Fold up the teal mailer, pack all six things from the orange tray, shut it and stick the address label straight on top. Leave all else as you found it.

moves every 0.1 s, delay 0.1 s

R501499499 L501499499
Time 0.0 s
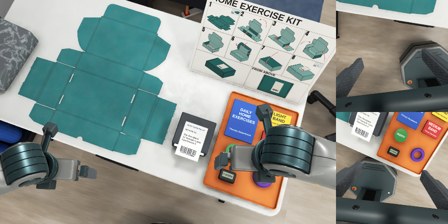C575 R553688267500600500600500497128e631635236 L437713263500600500600500497128e364660222

R501497499 L501497499
R501492499e499494501 L500492499e501493501
R500484499e499486501 L500484499e501485501
R500476499e499479501 L500475499e501478501
R500470498e499475501 L501469499e501474502
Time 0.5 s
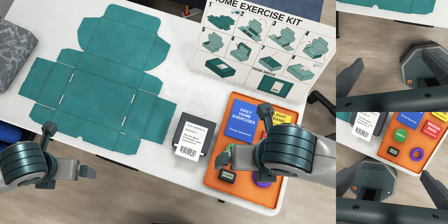C575 R553686267500600500600500497128e631633236 L437711263500600500600500497128e364658222

R501469499e499473501 L501468499e501473502
R501469499e499472501 L501468499e501472502
R501470499e499473501 L501470499e501472501
R500473499e499475501 L501473499e501474501
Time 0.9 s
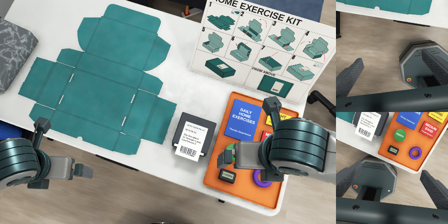C575 R553676267500600500600500497128e631624236 L437701263500600500600500497128e364649222

R500475499e499477501 L500475499e501476501
R500476499e500477501 L500476499e501477501
R501475499e500477501 L500475499e501476502
R501475498e500476501 L501474499e501475502
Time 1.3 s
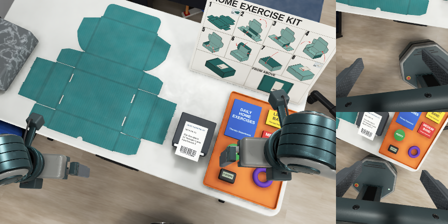C575 R553668267500600500600500497128e631615236 L437693263500600500600500497128e364641222

R501475498e500476501 L501474499e501475502
R501475498e500476502 L501474499e501475502
R501478499e500476502 L501478499e500476501
R501484499e500483502 L501484499e499482502
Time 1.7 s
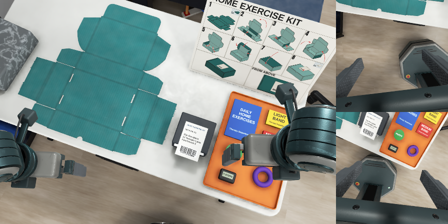C575 R553660267500600500600500497128e631607236 L437685263500600500600500497128e364632222

hold
hold
hold
hold
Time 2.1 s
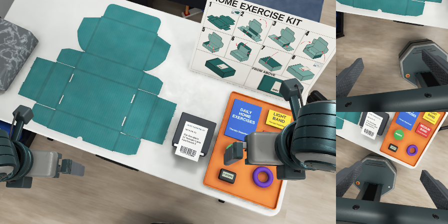C575 R553656267500600500600500497128e631603236 L437681263500600500600500497128e364628222

hold
hold
B503506496
R500499499 B508516488
B514528480
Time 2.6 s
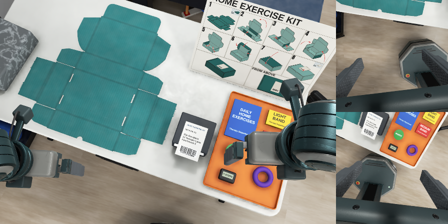C575 R554656267500600500600500496128e631603236 L437681263500600500600500497128e364628223

L496502501 B519538473
B524546468
B527551463
B529554460
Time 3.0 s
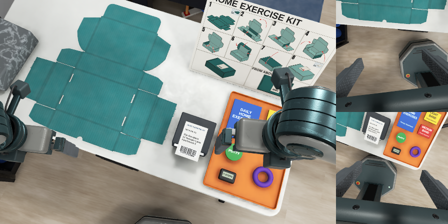C575 R547656272500600500599500489128e622603236 L431681277500600500599500489128e355628243

B530555460
B529554461
B527550463
B523544468
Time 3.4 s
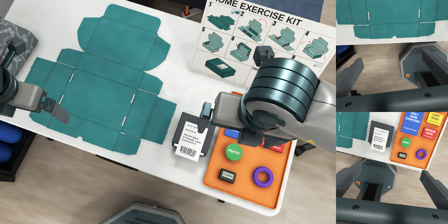C575 R539656281500600500597500477128e610603235 L425681300500600500597500477128e345628275

B518536474
B513526481
B508515489
hold
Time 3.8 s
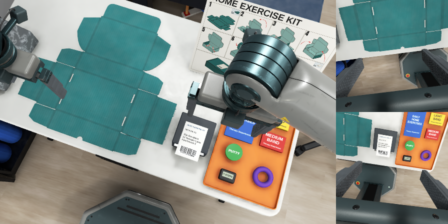C575 R534656288500600500595500469128e601603236 L422682316500600500595500469128e341628297

hold
L501498498
hold
hold
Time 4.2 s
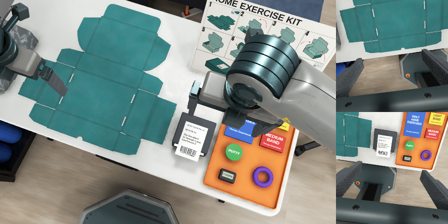C575 R535656287500600500595500468128e601603236 L423681317500600500595500468128e341628299

hold
hold
hold
R483512498500508500460 L507517506496500501472
